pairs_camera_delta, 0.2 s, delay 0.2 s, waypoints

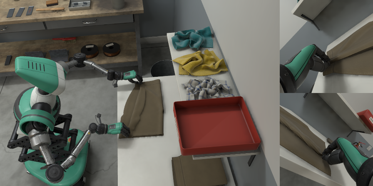R -78 246 1719, 66 49 58, 75 -48 -45, 0, tips 16 38 124, 21 52 126, 5 49 125, -12 47 122, -28 49 109. L 2 -76 1998, 66 47 58, -75 49 45, 0, tips 15 -40 123, 21 -53 126, 4 -53 126, -12 -47 122, -27 -49 109. Base. Camera 2241, -6 -67 -74

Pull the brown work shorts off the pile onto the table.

R: position x=-5 y=-2 z=-2 rotation rx=-0.2 ry=-0.8 rz=+0.7 grip=+44 thumb thumb_x=-1 thumb_y=-22 thumb_z=+0 index index_x=+0 index_y=+24 index_z=+0 middle middle_x=-1 middle_y=+26 middle_z=+0 ring ring_x=+0 ring_y=+28 ring_z=+0 little little_x=+0 little_y=+29 little_z=+0 | L: position x=-3 y=-2 z=-3 grip=+44 thumb thumb_x=+0 thumb_y=+22 thumb_z=+1 index index_x=-1 index_y=-23 index_z=-1 middle middle_x=+0 middle_y=-23 middle_z=-1 ring ring_x=+0 ring_y=-29 ring_z=-1 little little_x=+0 little_y=-29 little_z=+0 | base forward=+0 left=+0 turn_left=+0.0
